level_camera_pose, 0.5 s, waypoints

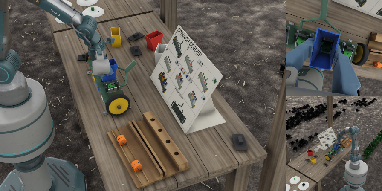R -201 1047 1414, 26 96 8, 32 -1 -95, 49. Base. Camera 1196, -3 64 76, 100 5 0
R450762604526596508532499405049 B500500500

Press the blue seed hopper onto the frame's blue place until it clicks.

R450762603526596509533500406064
